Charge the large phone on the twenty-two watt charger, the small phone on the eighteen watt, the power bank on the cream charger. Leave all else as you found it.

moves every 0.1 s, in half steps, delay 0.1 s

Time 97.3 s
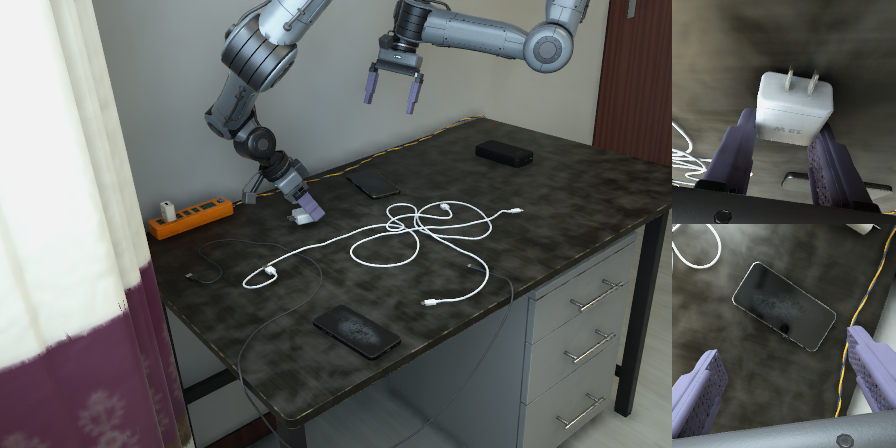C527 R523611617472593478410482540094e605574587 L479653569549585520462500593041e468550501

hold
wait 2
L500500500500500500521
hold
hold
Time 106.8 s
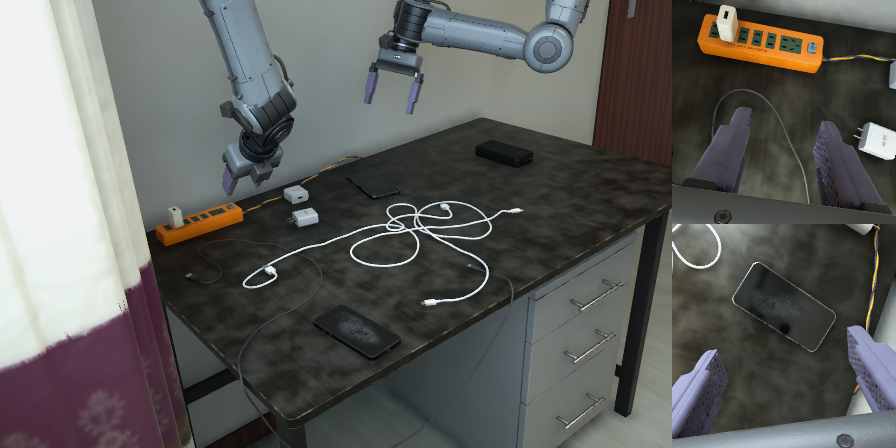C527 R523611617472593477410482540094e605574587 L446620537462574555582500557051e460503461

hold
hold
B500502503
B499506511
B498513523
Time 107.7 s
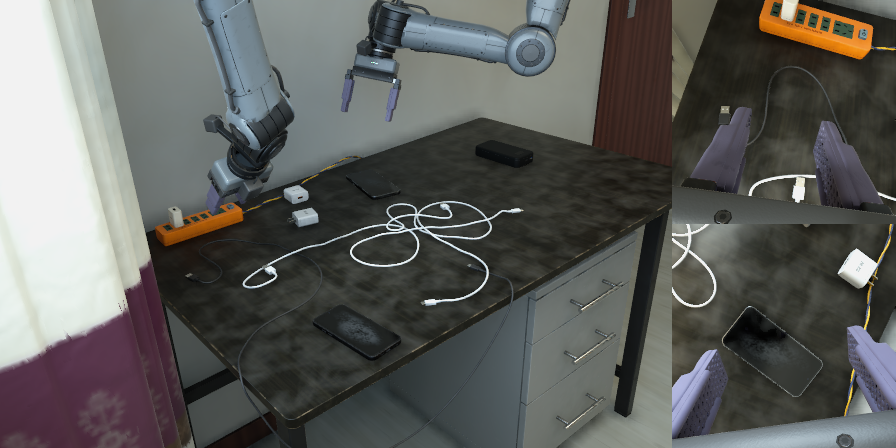C527 R504611598475593473405482526094e590574581 L440620507454574549573500568051e466503434

B492539569
B492541573
B491541576
B491541575
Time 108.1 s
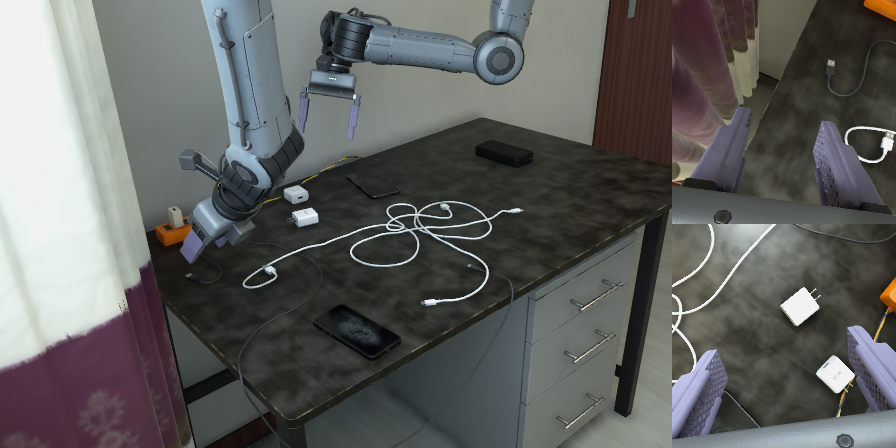C527 R482611565482593469402482504094e569574567 L439620462445574538556500583051e481503396

L503502500 B492540572
B493537568
B493533562
B494529553
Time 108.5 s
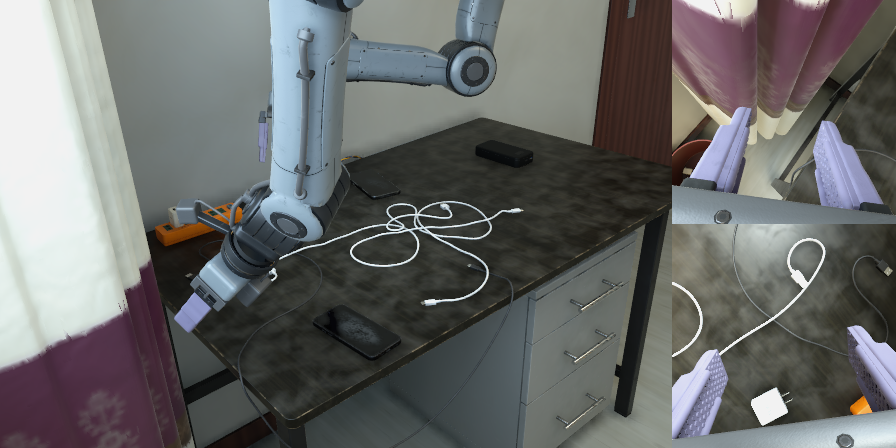C527 R468611529489593466403482483094e553574550 L449620420438574525537500593051e503503365

B496524543
B497518533
B498512521
B499505509
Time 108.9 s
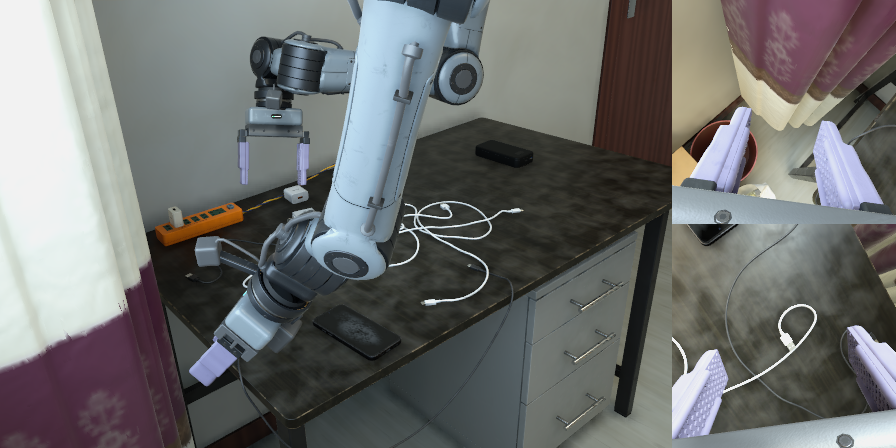C527 R465611511493593465405482473094e547574541 L457620400436574518527500596051e516503351

hold
hold
hold
hold
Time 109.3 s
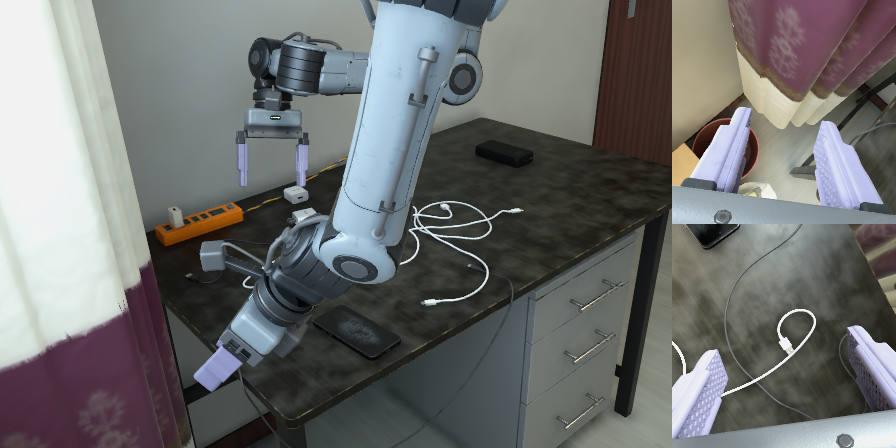C527 R465611511493593465405482473094e547574540 L457620400436574518527500596051e517503351

hold
hold
hold
R498500501501498502500
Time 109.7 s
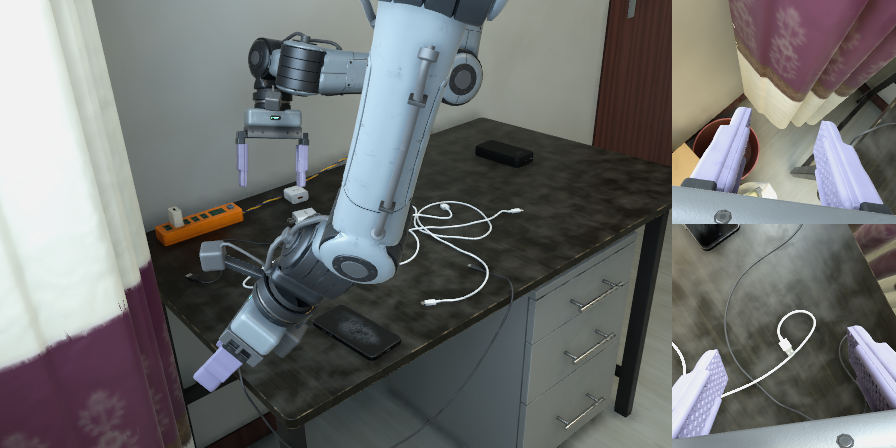C527 R465611511493593465405482473094e547574540 L457620400436574518527500596051e517503350

R495500504506490505500
R489500508513478508500
R483502514521464512500
R477504519529452516500
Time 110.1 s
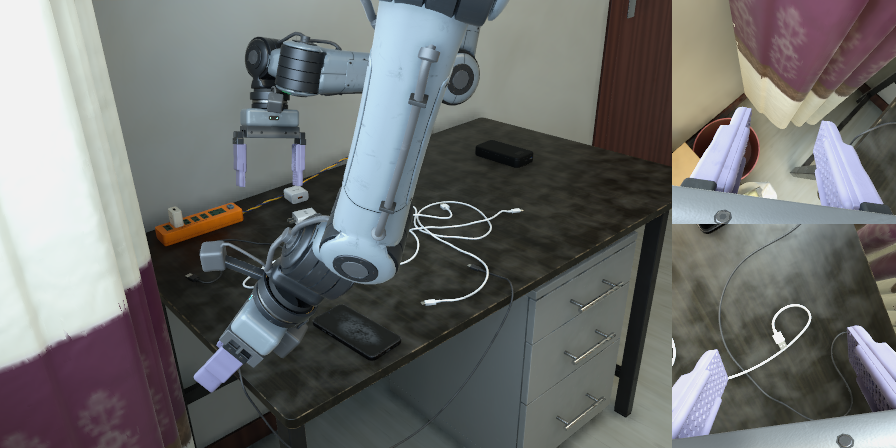C527 R462611513492596472412480456094e545574544 L457620400436574518527500596051e517503350

R472504523534442517500
R469504525541432520500e476496549
R465506527546422519500e478494555
R465510530552414517500e474490563
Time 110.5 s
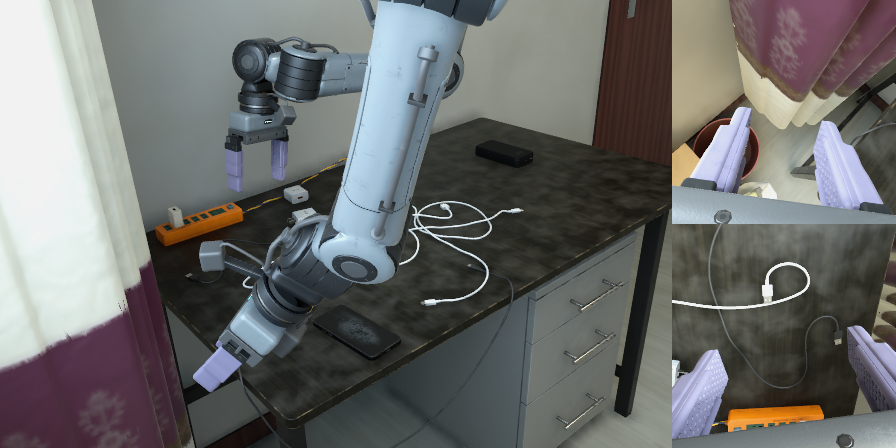C527 R456612517487599494443488419094e541573552 L457620400436574518527500596051e517503350

R466514535557408514500e471484570
R471520538559404507500e471478573
R480530544560402501500
R487540551563402494500
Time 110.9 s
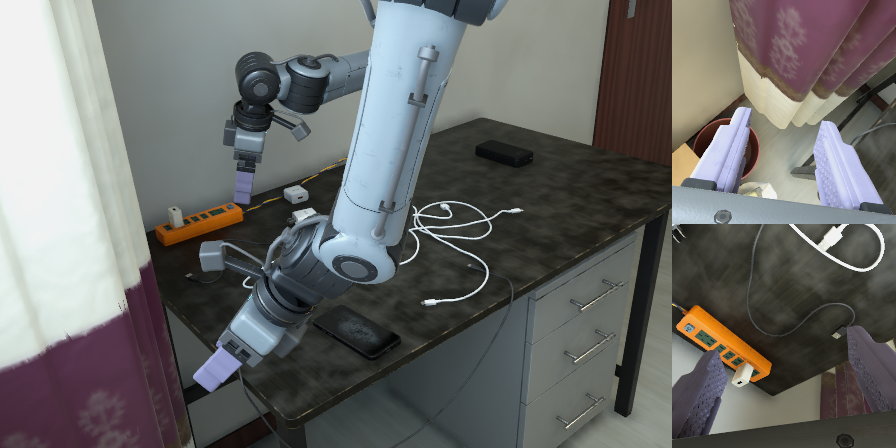C527 R449617526470592526520533408094e532568571 L457620400436574518527500596051e517503350

R498548563564404486500
R508552576562408477500
R521556591561416471500
R530558604557424466500e490458571
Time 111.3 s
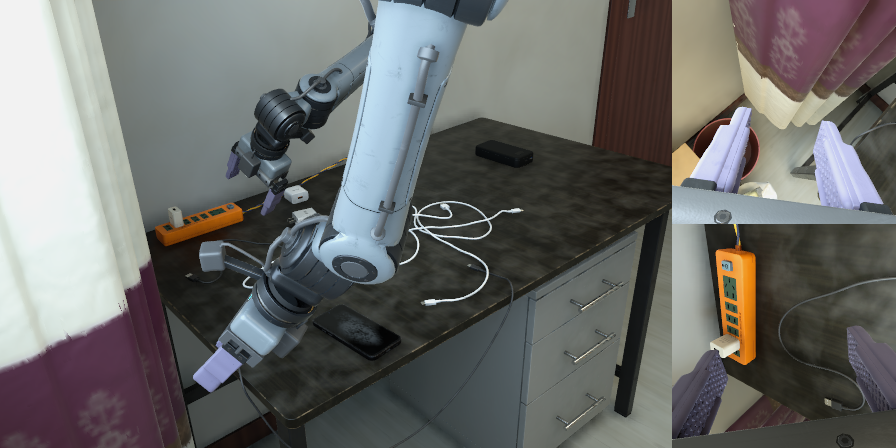C527 R451628543458580543575557467094e527560588 L457620400436574518527500596051e517503350

R539556612554432461500e491456566
R544546619548440458500e496460557
R550538617544450458500e502464550
R551530611538460460500e503468542
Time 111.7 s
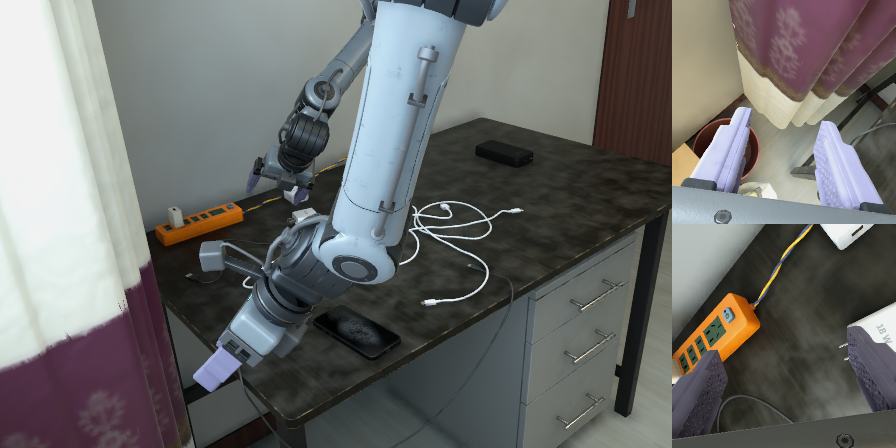C527 R459638566458574552591536521094e526552598 L457620400436574518527500596051e517503350

R547522599531468465500e505472534
R538514584525476470500e506478525
R530508562518484477500e506484518
R520504538509492486500e504490509
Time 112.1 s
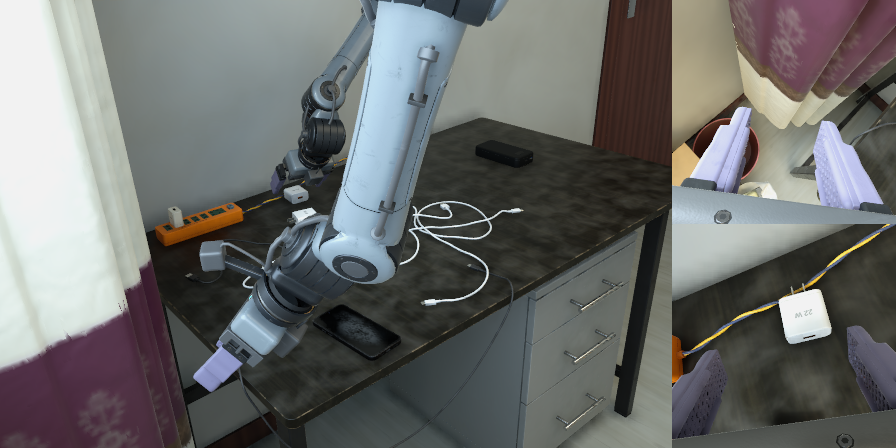C527 R469643588464571561588503548094e526544608 L457620400436574518527500596051e517503350

R509502516505498494500e502498503
hold
R500500500500500500500
hold
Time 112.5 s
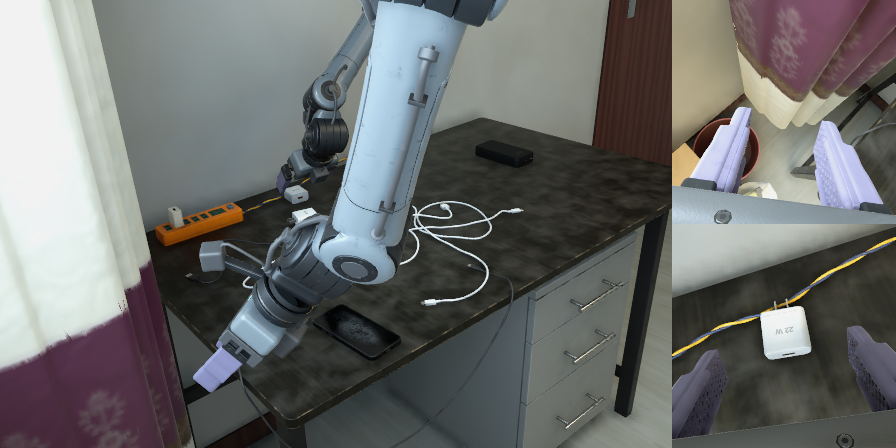C527 R470643590465571562587500549094e527544608 L457620400436574518527500596051e517503350

hold
hold
R494516509
R488530524
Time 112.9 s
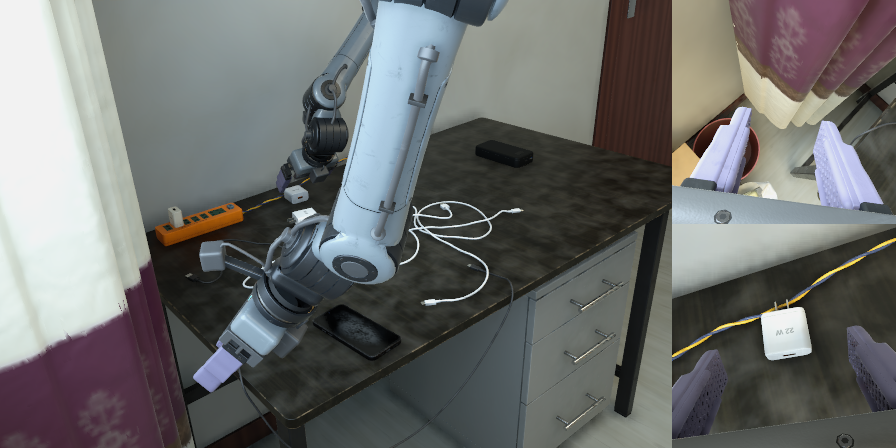C527 R470644591465571562587500549094e526544608 L457620400436574518527500596051e517503350

R484536526
R486538525
R492534516
R496526505500498500500
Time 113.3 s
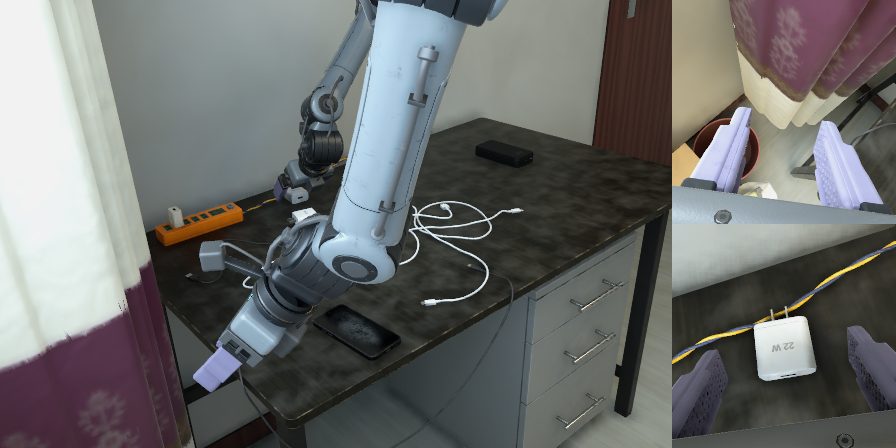C527 R467652596465571562587500549094e522544604 L457620400436574518527500596051e517503350

R500518500
R500510500
R500504500
R500504500
hold
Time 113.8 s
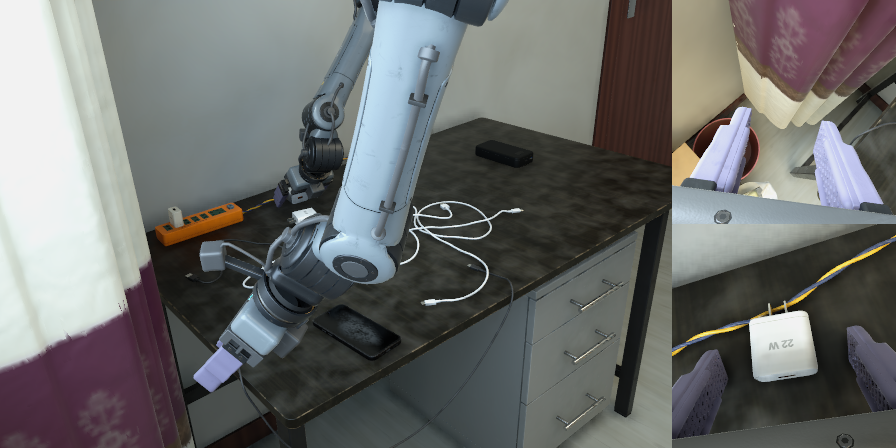C527 R467654596465570562587500550094e521545603 L457620400436574518527500596051e517503350

hold
R500504500497500500460
R500504500497500500460
R500502500500500500460
hold
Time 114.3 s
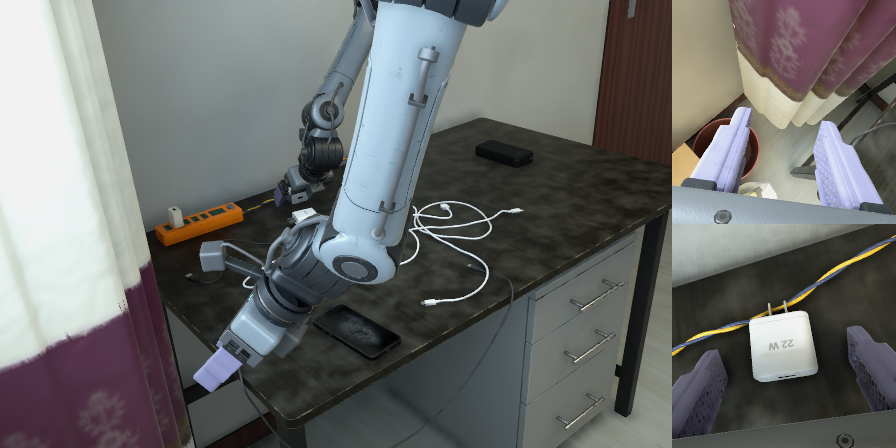C527 R467654596465571561587500550094e521544603 L457620400436574518527500596051e517503350

R500502500500500500460
R502502503500500500460
R502502503500500500460
R501502502500500500460
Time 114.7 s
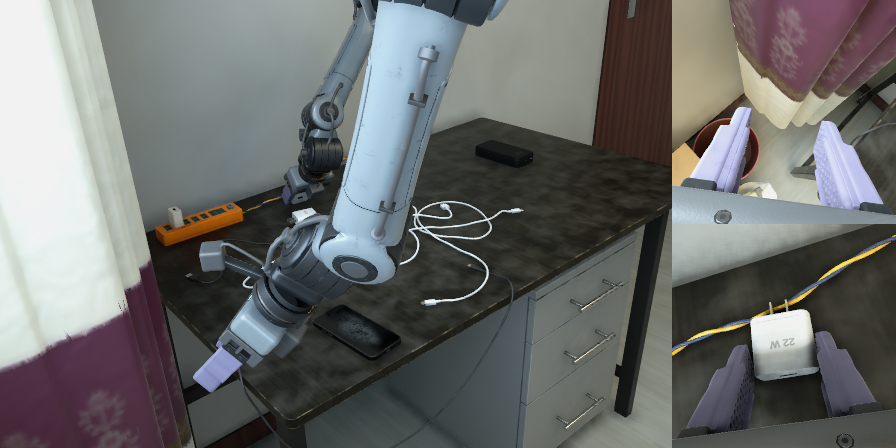C527 R467654596465571561587500550044e521545603 L457620400436574518527500596051e517503350

R501502502500500500490
R501502502500500500490
R501502502500500500490
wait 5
R507484493
R512460482
R506424484496502501500
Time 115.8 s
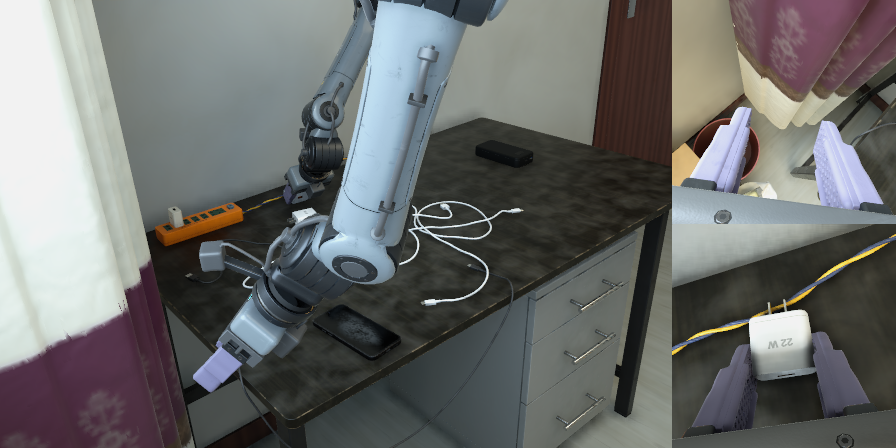C527 R467653595465571561587500550044e522544604 L457620400436574518527500596051e517503350

R493400490491506501500
R472414488475518506500
R455442478458530510500
R447470471449536512500
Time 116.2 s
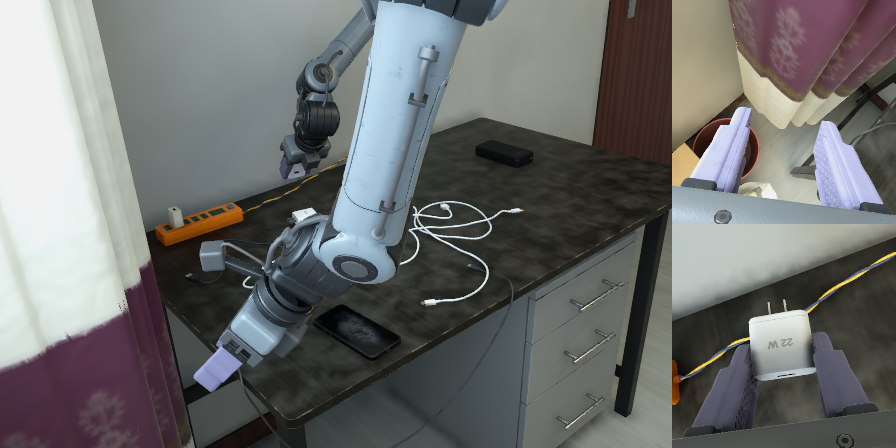C527 R465635592467576556590507544044e531542612 L457620400436574518527500596051e517503350

R443486469448538513500e506520484
R442492468448538513500
R441492466448536513500
R444494466445536513500
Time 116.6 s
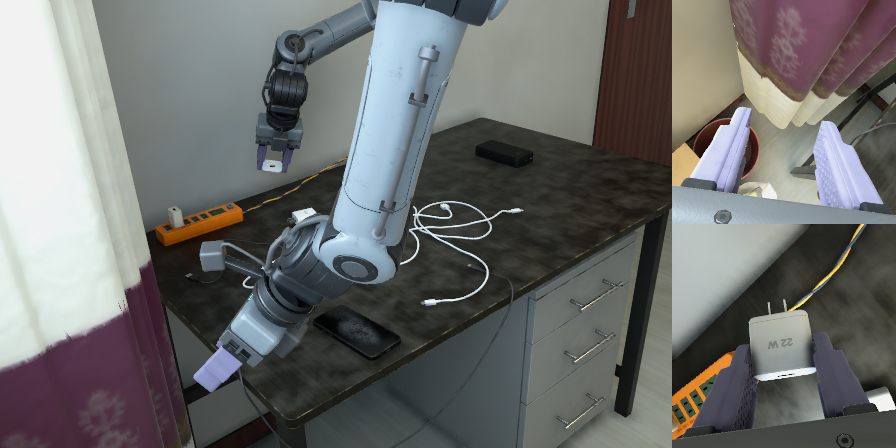C527 R452631584472592528596528505044e534548608 L457620400436574518527500596051e517503350

R444492466446538514500
R442488468448538513500
R439488467448536513500
R439488467446536514500
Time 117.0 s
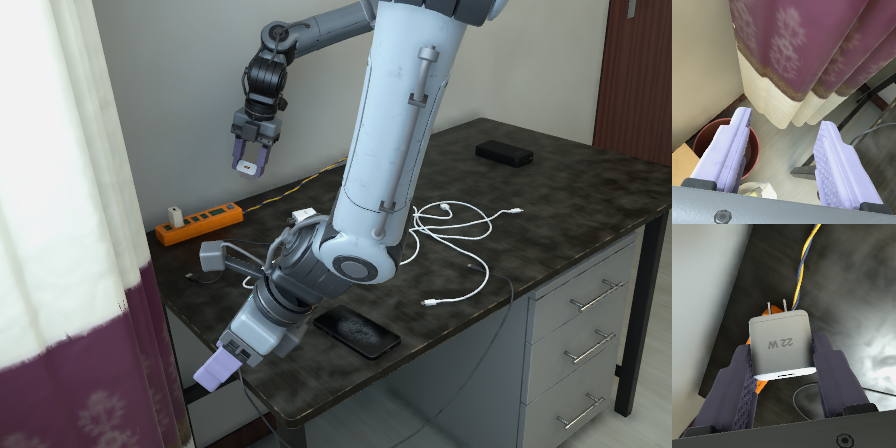C527 R439629577467594497589530466044e533551604 L457620400436574518527500596051e517503350

R439486467446536514500
R439486467448536513500
R439486470447536511500
R437494471449536512500
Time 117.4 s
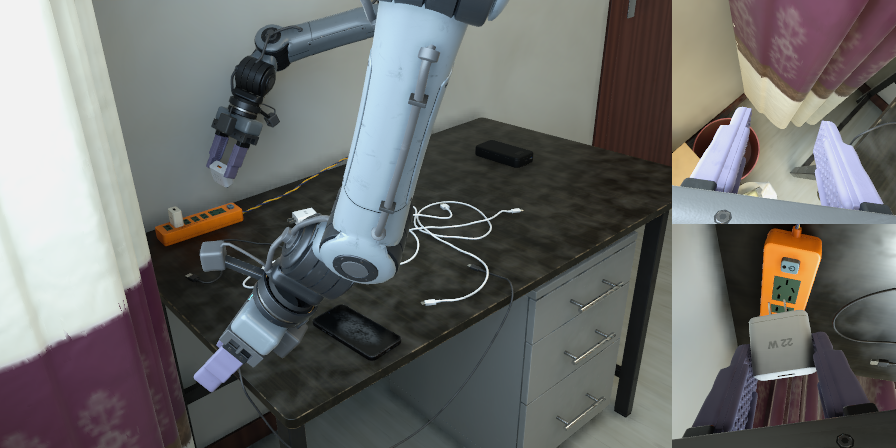C527 R427626570455586474574519436044e532554600 L457620400436574518527500596051e517503350

R440506472457532512500
R458528476473520507500
R474542484490508503500
R487536492
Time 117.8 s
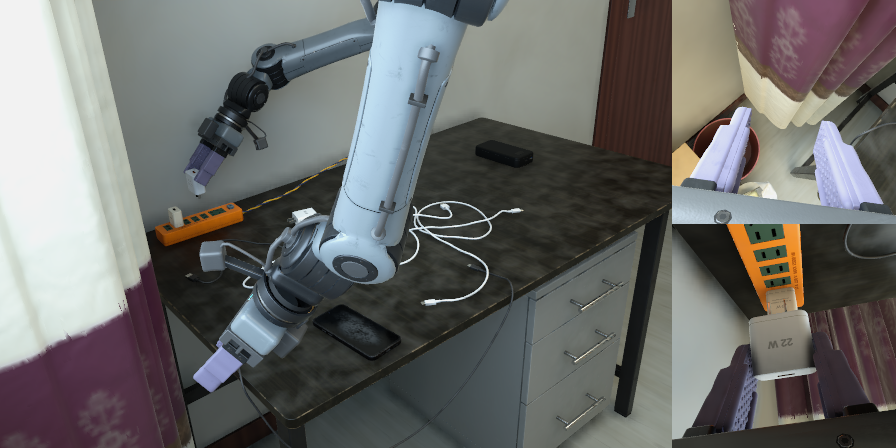C527 R415630563442571460557499418044e525558589 L457620400436574518527500596051e517503350

R493520497
hold
hold
hold
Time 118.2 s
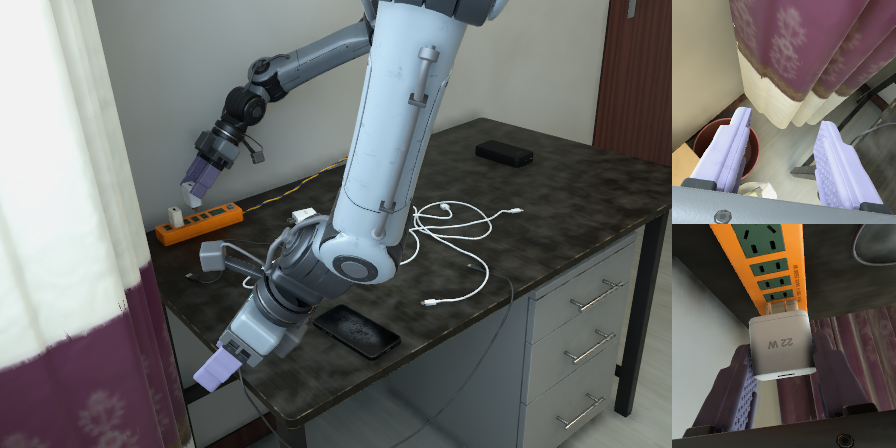C527 R413633563442571460556500417044e524557588 L457620400436574518527500596051e517503350

hold
R498516497507500490500
R494528495513500481500
R491520494511500485500
R494510499507500493500
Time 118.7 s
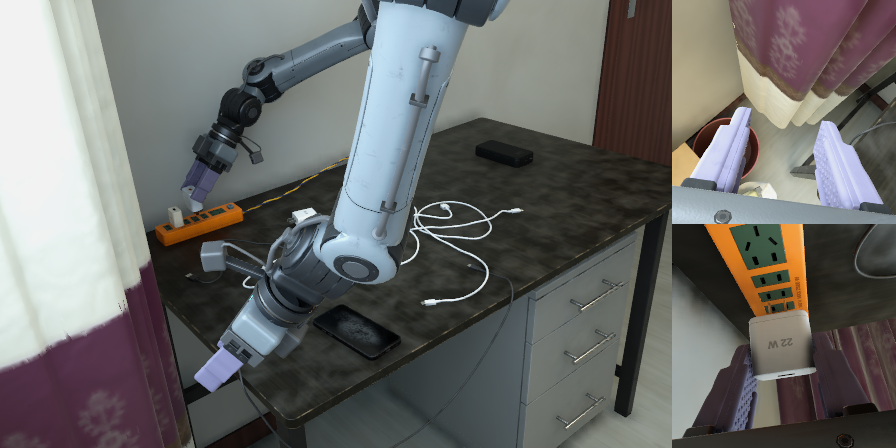C527 R412637562448578464557500418044e517555585 L457620400436574518527500596051e517503350

R501508502502500496500
R500508500
R499504498
R500502497
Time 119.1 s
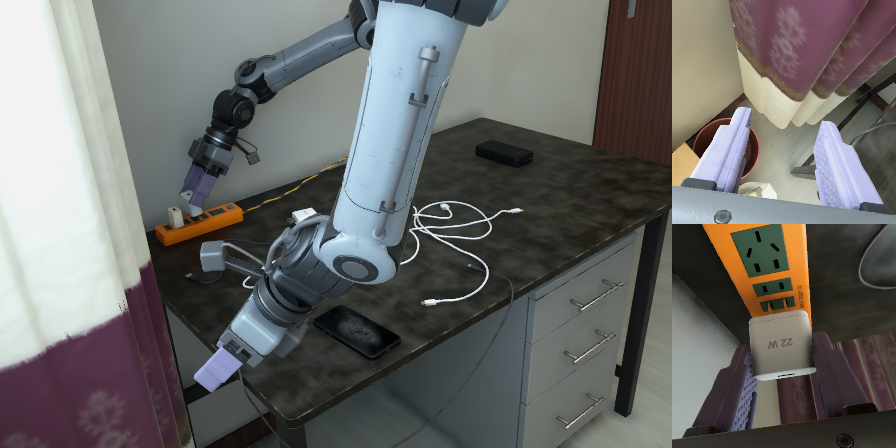C527 R412639562450580466557500418044e516554584 L457620400436574518527500596051e517503350

R499502496
R498502497
R499500498498500504500
R501498502496500508500
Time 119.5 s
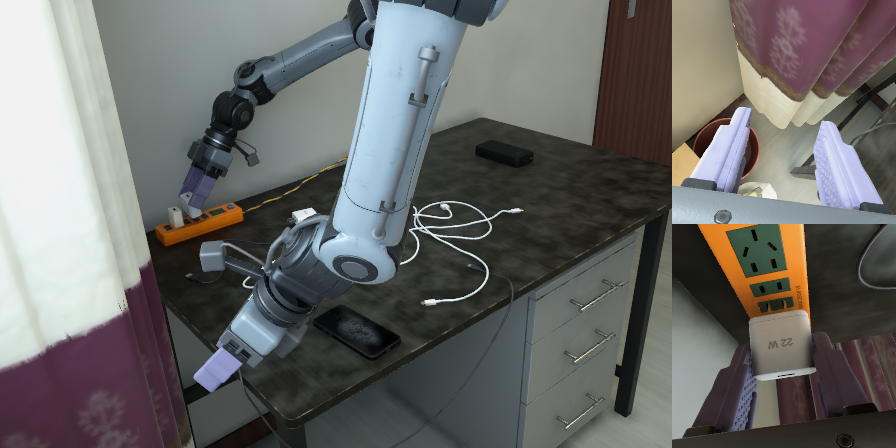C527 R412639561450579465557500418044e516554583 L457620400436574518527500596051e517503350

R504500502493500510500
R504500502491500511500
R505502504493500510500
R506502505494500509500
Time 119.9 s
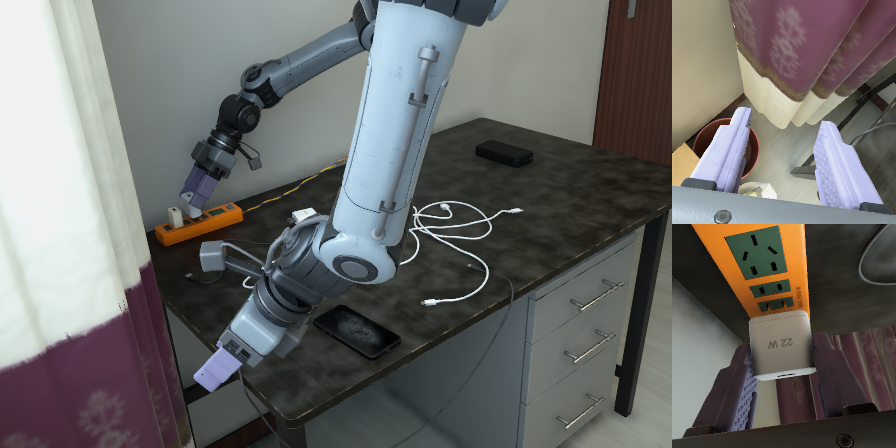C527 R412639562444573461557500418044e519556584 L457620400436574518527500596051e517503350

R504504505
R502506503
R501506502500500500500
hold
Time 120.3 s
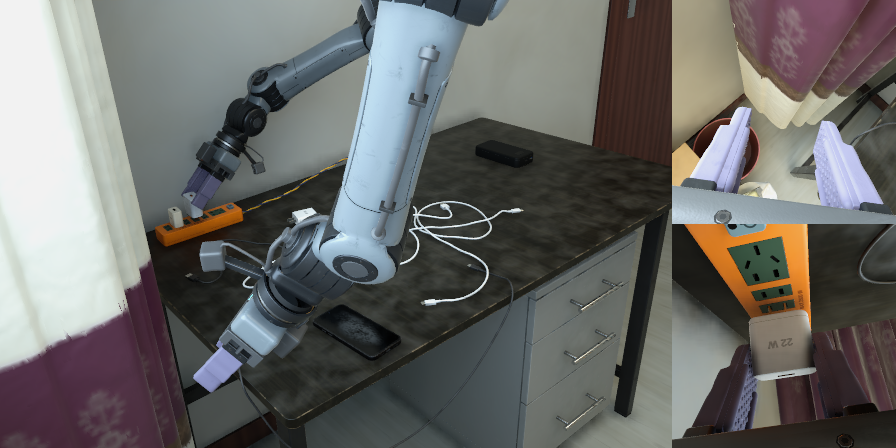C527 R413640562442570459557499418044e520557585 L457620400436574518527500596051e517503350

hold
R504512499503500498500
R507522500504500495500
R510528500503500493500
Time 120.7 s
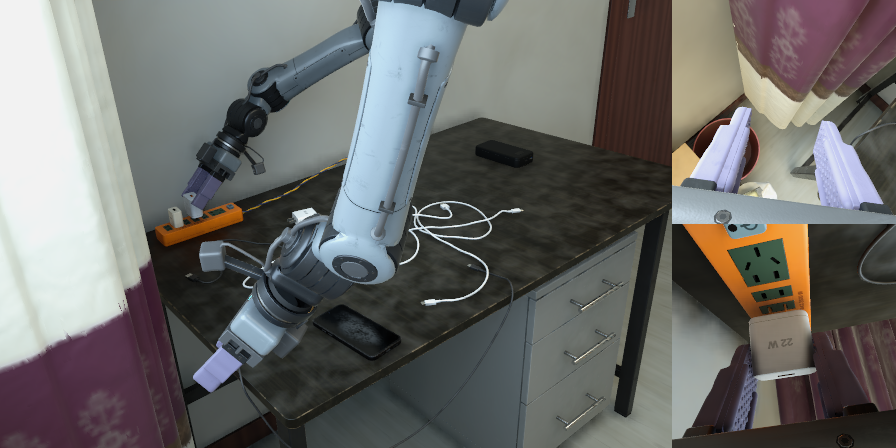C527 R413640562442570459557500418044e520557585 L457620400436574518527500596051e517503350

R512532499503500493500
R516538498504500492500
R519544499503500490500
R520548498505500489500
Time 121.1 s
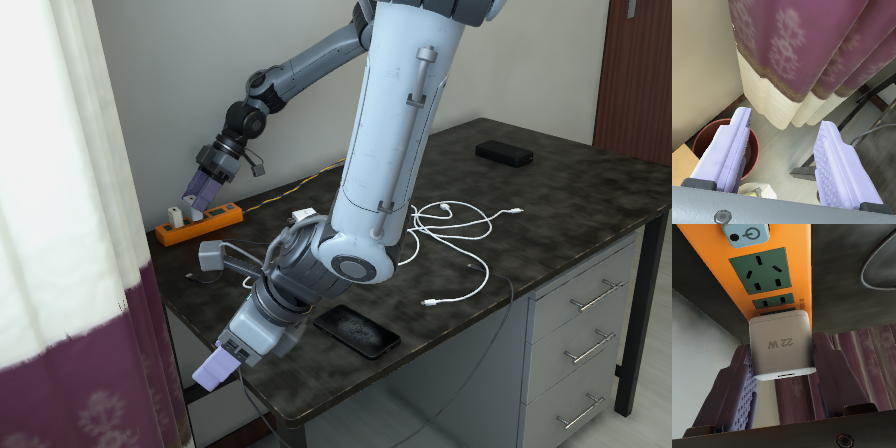C527 R413641562443571459557499418044e518556583 L457620400435574518527500596051e517503350

R520544498
R522544499
hold
hold
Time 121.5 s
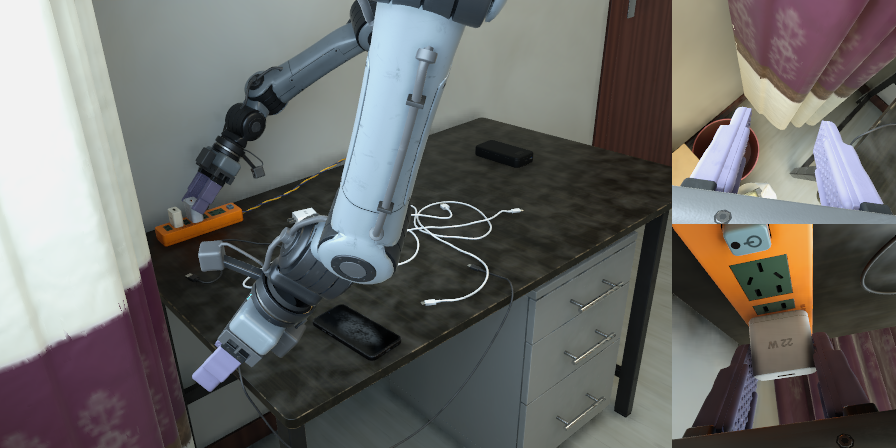C527 R413642562443571459558499418044e517555583 L456620400435574518527500596051e517503350

R519536499504502492500
R513526498504502495500
R509516499503502498500
R504506499500502500500
